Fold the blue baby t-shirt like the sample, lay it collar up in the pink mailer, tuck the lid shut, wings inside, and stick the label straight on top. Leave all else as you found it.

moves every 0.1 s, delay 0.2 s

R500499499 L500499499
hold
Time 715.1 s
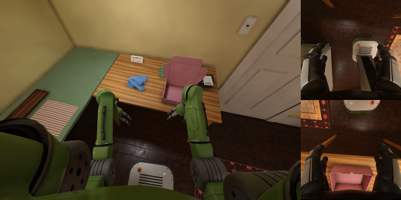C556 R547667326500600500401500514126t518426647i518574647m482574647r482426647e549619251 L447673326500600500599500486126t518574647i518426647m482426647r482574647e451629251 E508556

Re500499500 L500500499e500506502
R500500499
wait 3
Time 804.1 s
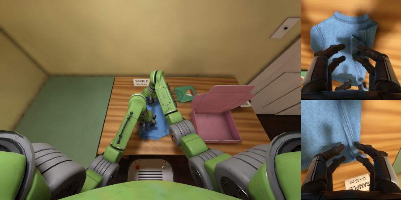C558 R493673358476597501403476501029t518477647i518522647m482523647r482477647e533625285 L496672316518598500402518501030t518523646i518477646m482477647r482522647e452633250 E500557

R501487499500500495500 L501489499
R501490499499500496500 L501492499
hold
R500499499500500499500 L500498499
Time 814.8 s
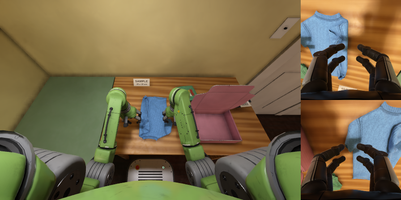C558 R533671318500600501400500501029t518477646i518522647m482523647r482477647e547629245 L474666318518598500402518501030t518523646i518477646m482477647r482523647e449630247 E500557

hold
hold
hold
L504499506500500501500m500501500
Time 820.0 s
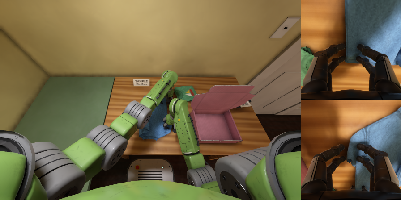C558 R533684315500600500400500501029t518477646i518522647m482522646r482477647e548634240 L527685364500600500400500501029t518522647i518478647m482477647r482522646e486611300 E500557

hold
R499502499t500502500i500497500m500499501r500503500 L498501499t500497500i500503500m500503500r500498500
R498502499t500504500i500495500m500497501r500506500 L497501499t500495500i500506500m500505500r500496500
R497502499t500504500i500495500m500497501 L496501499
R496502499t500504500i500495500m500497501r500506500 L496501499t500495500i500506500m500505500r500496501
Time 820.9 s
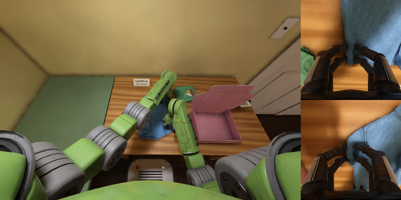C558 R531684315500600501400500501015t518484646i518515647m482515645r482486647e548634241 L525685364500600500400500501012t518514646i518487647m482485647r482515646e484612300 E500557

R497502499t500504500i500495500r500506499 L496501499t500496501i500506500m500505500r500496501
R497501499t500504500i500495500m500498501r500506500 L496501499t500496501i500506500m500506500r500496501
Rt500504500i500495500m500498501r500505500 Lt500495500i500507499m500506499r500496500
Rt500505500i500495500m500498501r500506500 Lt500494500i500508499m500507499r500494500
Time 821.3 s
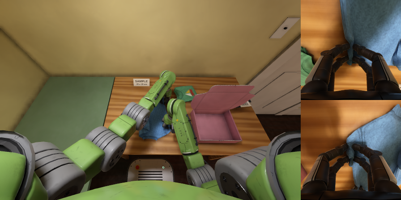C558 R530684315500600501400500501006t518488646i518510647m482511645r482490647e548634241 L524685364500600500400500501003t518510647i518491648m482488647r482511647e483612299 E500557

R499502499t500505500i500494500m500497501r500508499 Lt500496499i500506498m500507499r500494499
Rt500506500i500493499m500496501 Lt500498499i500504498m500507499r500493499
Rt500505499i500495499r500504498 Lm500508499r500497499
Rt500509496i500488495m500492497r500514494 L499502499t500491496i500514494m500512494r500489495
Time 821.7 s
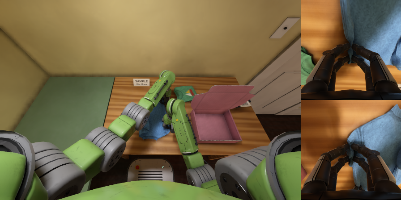C558 R530684316500600501400500501002t518490648i518508648m482510646r482492649e548634242 L524685364500600500400500501001t518508648i518491649m482491648r482509648e483612300 E500557

Rt500520489i500472484m500476487r500530483 Lt500480490i500529484m500527484r500474485
Rt500529482i500459472m500464476r500543471 Lt500471483i500541472m500539472r500461474
Rt500532479i500457467m500461472r500545466 Lt500469480i500544468m500542469r500459470
Rt500532480i500457468r500545467
Rm500461473 Lm500541469
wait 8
R499499499 L498499499500500499500
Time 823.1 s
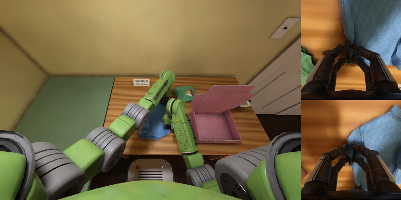C558 R530684316500600501400500501000t518491648i518507648m482508646r482493648e548634241 L524685364500600500400500501000t518508647i518492648m482492648r482508647e483612299 E500557

R499496499499500501500 L498497499500500498500
R498493499500500502500 L497494499500500497500
R496489498500500502500 L496491499500500496500
R495488498500500502500 L495490498500500496500
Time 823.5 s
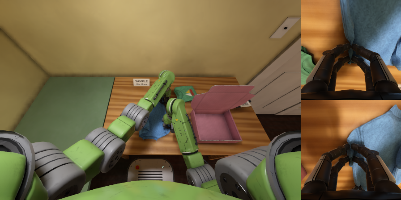C558 R530683315499600500400499501000t518491648i518507648m482508646r482493648e548633241 L523684364502600500400502501000t518508647i518492648m482492648r482508647e482613298 E500557

R494488499500500502500 L495491498500500496500
R492489500500500502500 L494492499500500496500
R490491499500500502500 L493494500500500495500
R489493499500500502500 L492495500500500495500
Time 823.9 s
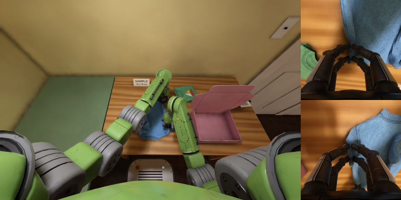C558 R527678315495600500400495501000t518491648i518507648m482508646r482493648e548632242 L521680364509600500400509501000t518508647i518492648m482492648r482508647e478615296 E500557

R489494499500500502500 L491496499500500496500
R488496499500500502500 L490496499500500496500
R487497499500500503500 L491497499500500495500
R487499499 L491499499500500495500
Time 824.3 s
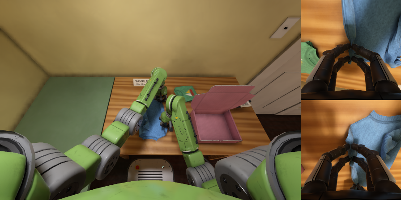C558 R522675315492600500400492501000t518491648i518507648m482508646r482493648e547632243 L518678364515599500401515501000t518508647i518492648m482492648r482508647e474618295 E500557

R488501499500500502500 L491501499500500496500
R488502499500500503500 L491501499500500496500
R488503500500500503500 L491502499500500495500
R489505500500500503500 L492503499500500495500r500460471
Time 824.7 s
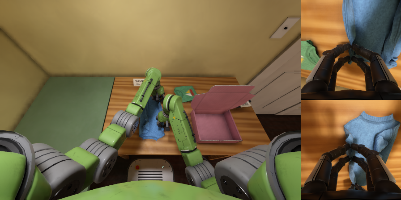C558 R517676315489599500401489501000t518491648i518507648m482508646r482493648e547633244 L515678364522598500402522501000t518508647i518492648m482492648r482508647e470620293 E500557

R491508499500500503500 L492505499500500495500
R493509499501500503500 L493506499500500495500
R494510499 L495507499500500495500
R496508499500500502500 L497506499500500496500
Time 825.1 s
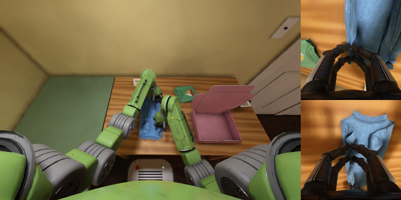C558 R513679315485599500401485501000t518491648i518507648m482509646r482493648e547635244 L512680364529596500404529501000t518508647i518492648m482492648r482508647e467623291 E500557

R499506499500500502500 L498504499500500497500
R500504499 L499502499500500498500
L500501499
hold
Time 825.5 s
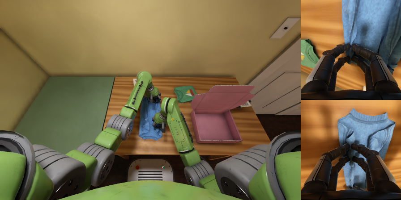C558 R512682315483598500402483501000t518491648i518507648m482509646r482493648e547636244 L511682364534594500406534501000t518508647i518492648m482492648r482508647e465624291 E500557

hold
hold
hold
hold
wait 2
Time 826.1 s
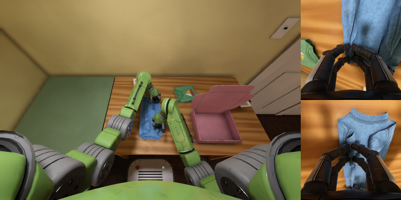C558 R512682315483598500402483501000t518491648i518507648m482509646r482493648e547636244 L511683364534594500406534501000t518508647i518492648m482492648r482508647e465624291 E500557

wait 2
Rt500531480i500458469m500462474r500543468 L500500499500500502500t500470481i500543469m500540470r500461472
R499500499500500499500t500520488i500471481m500474484r500531480 L500500499500500505500t500481488i500530480m500528481r500473483
R499501499t500501496i500495494m500496496r500505494 L500500499500500506500t500500496i500505494m500505494r500496495
R499501499500500499500t500489499i500512499m500511500r500488498 L499500499500500506500t500512500i500488499m500489499r500512500
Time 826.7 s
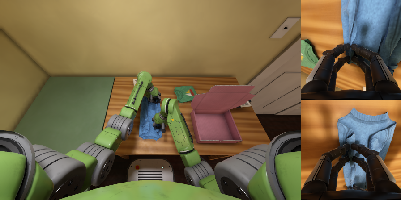C558 R512682315483599500401483501000t518491647i518507648m482509646r482493648e547636244 L511683364530596500404530501000t518508647i518492648m482491647r482507646e466623291 E500557

R499501499500500499500t500487500i500515500m500513501r500485499 L500500499500500506500t500514501i500486500m500487500r500515501
R499500499500500499500t500487501i500517501m500514502r500484500 L500500499500500506500t500514502i500484501m500485501r500516502
R499500500500500498500t500495500i500508500m500507501r500492500 L500500499500500506500t500505500i500492500m500492500r500508501
Ri500502500m500502500r500495500 L500500499500500505500i500498500m500498500r500502500
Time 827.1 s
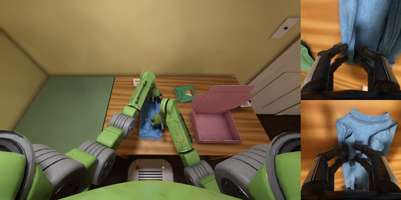C558 R511683315485599500401485501024t518479647i518520647m482520646r482481646e547636244 L511683364522598499402522501025t518521647i518481647m482480647r482520646e468622292 E500557

R499500499i500498500m500498500r500499501 Lt500498500i500501500m500501500r500499500
Rt500505499i500493498m500493498r500506499 L500499500501500501500t500497499i500504499m500504499r500496499
R500500499t500509498i500487496m500487496r500512497 Lt500493498i500509497m500509497r500491497
Rt500511497i500485495m500485495r500515495 L499499499t500491497i500513496m500512496r500487496
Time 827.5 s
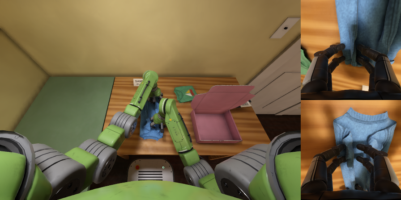C558 R511683315486599500401486501026t518479646i518520646m482520646r482479646e547636244 L511683364517598500402517501026t518521646i518479646m482479646r482522646e470621293 E500557

Rt500506498i500491497m500491497r500510497 Lt500495499i500508498m500508498r500492498e500504502
Rt500501501i500499501m500499501r500502501 Lt500505502i500494503m500494503r500506503
R497499499i500503503m500502502r500498502 L498499499i500490503r500509503
R495499499t500498502i500504503m500503502r500497502 L495499499
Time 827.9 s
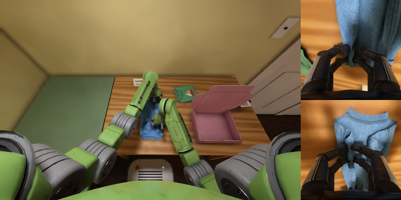C558 R511683315486599500401486501006t518487645i518509643m482511644r482489644e547636244 L511683364517599500401517501016t518517646i518485645m482485645r482515645e470622293 E500557

R494498499t500499501m500501501 L494498499
R495497499m500501501 L494497499m500499500
R496495499i500502501r500499501 L495495499
R497492499m500501501 L497492499
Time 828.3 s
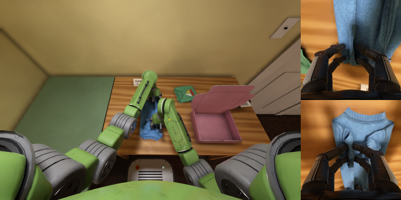C558 R509682315486599500401486501010t518486646i518512645m482513645r482487645e547636245 L508683364517598500402517501026t518521647i518479647m482479647r482520646e469622292 E500557

R498490499 L498489499
R499488499 L498488499
R499488499t500498501i500503501m500503501r500498501 L499488499
R499489500t500493501i500508501m500507501r500493501 L499490499
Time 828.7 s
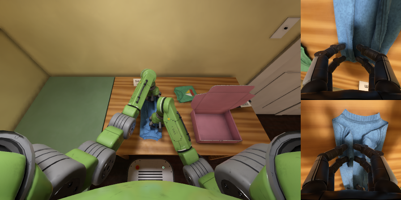C558 R508678315486599500401486501011t518486646i518513646m482514646r482486646e546635246 L507679364517598500402517501026t518521647i518479647m482479647r482521646e468621292 E500557

R500491499m500507500 L498490499
R501491499500500499500 L497491499
R502492499 L497492498
R503492499500500499500 L497492498
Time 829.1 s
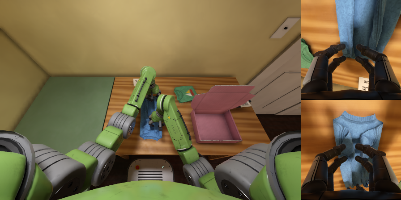C558 R509674315487599500401487501026t518479647i518521647m482520646r482480647e546633247 L507674364517598500402517501026t518521647i518479647m482479647r482521646e468620292 E500557

R505493498500500498500 L497491498
R505492498 L496491499
R506493498500500499500 L496492499
R508493498500500499500 L495493498
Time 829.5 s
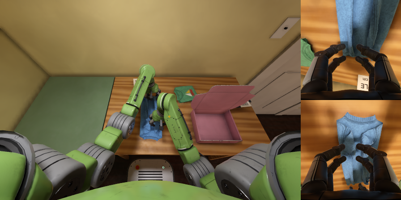C558 R511671315488599500401488501026t518479647i518521647m482521646r482479647e546632247 L505671364517598500402517501026t518521647i518479647m482479647r482521646e467619292 E500557

R508493498500500499500 L496493497
R509494498500500499500 L496493497
R510494498500500498500 L495493498
R511495497 L495493498
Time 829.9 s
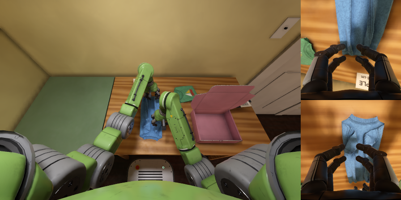C558 R514668314489599500401489501026t518479647i518521647m482521646r482479647e547630245 L504668363517598500402517501026t518521647i518479647m482479647r482521646e466619291 E500557

R509495498 L496495497
R507497498 L497496498
R504498499500500499500
hold
